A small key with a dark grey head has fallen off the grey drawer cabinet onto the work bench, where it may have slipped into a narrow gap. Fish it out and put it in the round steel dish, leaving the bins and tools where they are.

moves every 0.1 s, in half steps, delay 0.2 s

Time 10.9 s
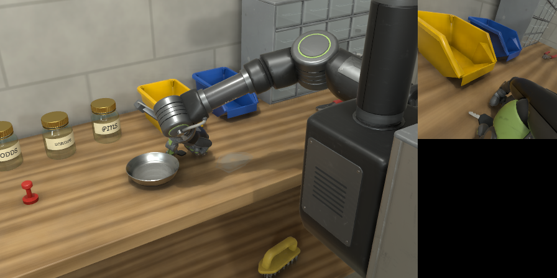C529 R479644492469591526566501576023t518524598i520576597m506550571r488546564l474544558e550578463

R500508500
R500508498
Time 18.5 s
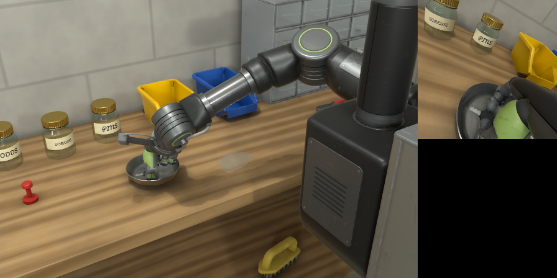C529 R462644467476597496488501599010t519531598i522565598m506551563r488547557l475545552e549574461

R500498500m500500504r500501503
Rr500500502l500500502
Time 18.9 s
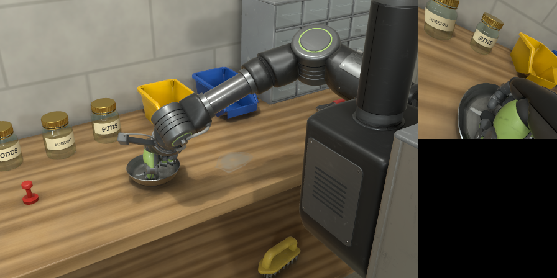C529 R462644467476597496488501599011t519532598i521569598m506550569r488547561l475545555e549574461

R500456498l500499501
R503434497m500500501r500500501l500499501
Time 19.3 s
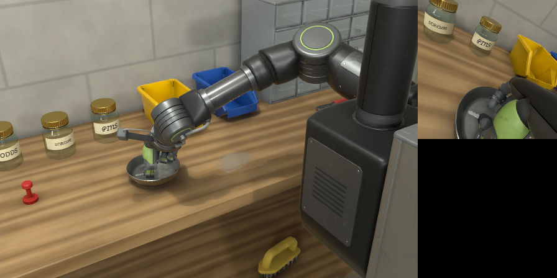C529 R462641467476597496488501599011t519532598i521569598m506550569r488546562l474544556e550573461

R534418485r500500501
R550424479
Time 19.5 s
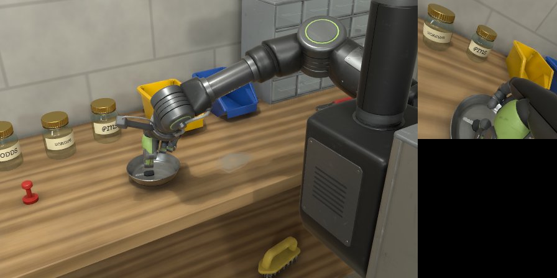C529 R463634467476597497488500599011t519532598i521569598m506550570r488546563l474544557e552569461

R559432475
R553448477499500498500
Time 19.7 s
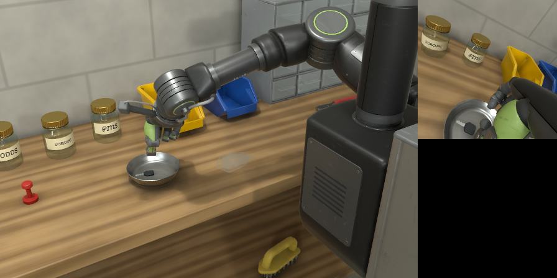C529 R465626466476597497488500599011t519532598i521569598m506550570r488546563l474544558e555565462

R537464482
R519484490
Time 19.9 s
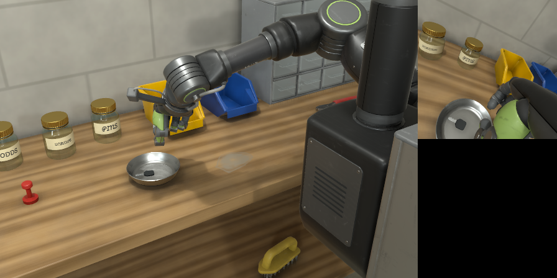C529 R471619464476597497488500599011t519532598i521568598m506550570r488546563l474544558e560561462

R507494496
hold
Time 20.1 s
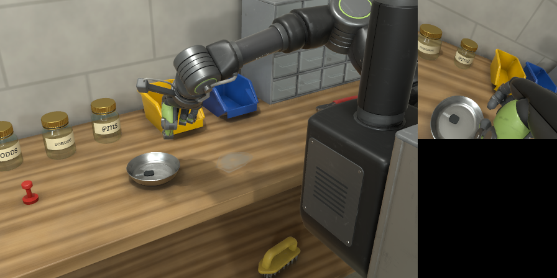C529 R475615462476597496487501599011t519532598i521568598m506550570r488546563l474544558e563559463

hold
hold
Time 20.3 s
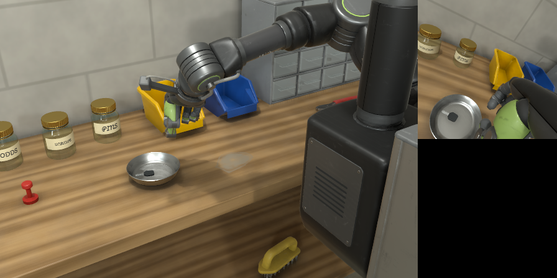C529 R476614461476597496487501599011t519532598i521568598m506550570r488546563l474544558e564559463

hold
hold
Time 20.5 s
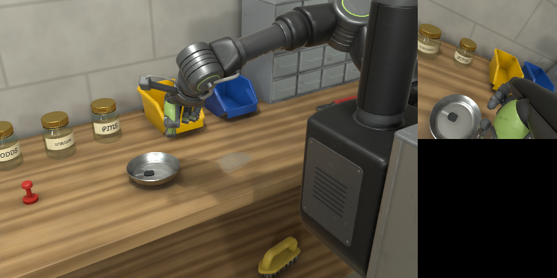C529 R476614461477597496488501599011t519532598i521568598m506550570r488546563l474544558e564559463

hold
hold
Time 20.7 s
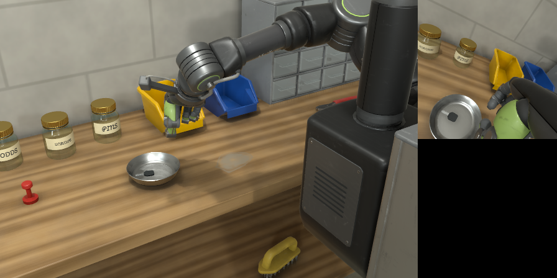C529 R476614461477597496488501599011t519532598i521568598m506550570r488546563l474544558e564559463

hold
hold
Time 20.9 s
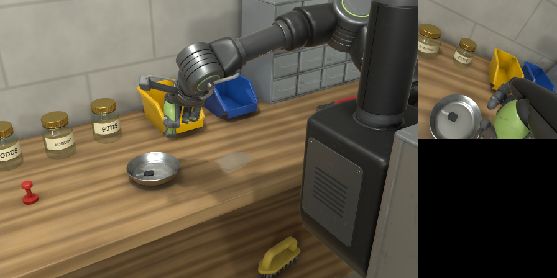C529 R476614461477597496488501599011t519532598i521568598m506550570r488546563l474544558e564559463

done
